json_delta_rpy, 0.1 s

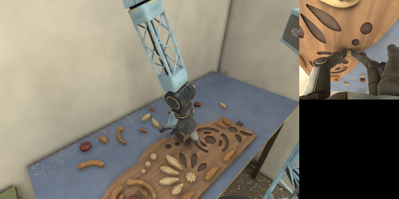R 392 -164 49, -11 -22 -97, 85 -52 2, 12, tips 0 -19 175, 30 114 165, 0 17 178, -30 113 166. Base. Camera 404 424 661, 19 -80 -56, -98 -21 -4

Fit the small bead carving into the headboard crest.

{"arm": {"position": {"x": 1.0, "y": 0.8, "z": 1.0}, "grip": 0.00}}
